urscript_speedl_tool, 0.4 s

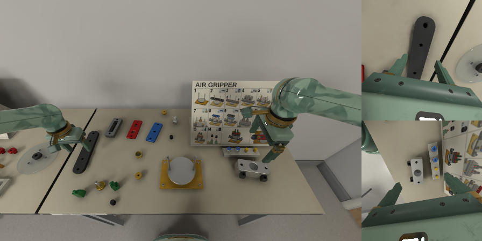R 270 416 267, 0 100 -1, -1 1 100, 110. L -444 544 324, -1 100 -1, -100 -1 -6, 70. Base. Head 0 48. Camera 592, 0 74 67, 100 0 0

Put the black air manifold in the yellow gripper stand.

speedl(in_tool([0.000, 0.000, 0.000, 0.00, 0.00, 0.00]), a=5) # right
rq_move(0) # right
speedl(in_tool([-0.008, -0.013, 0.017, 0.03, -0.01, 0.00]), a=5) # left
rq_move(93) # left
set_base([0.000, 0.000, 0.000])
set_head([0.00, 0.00])
